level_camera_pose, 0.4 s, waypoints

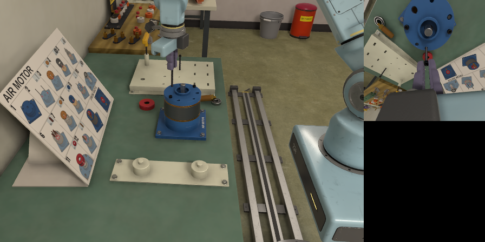R -18 404 853, 1 100 3, -51 3 -86, 8. Base. Camera 574, 1 58 81, 100 -2 0
R495601463501600503449503414008 B500500500

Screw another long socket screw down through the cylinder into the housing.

R495612463500600503468503405000
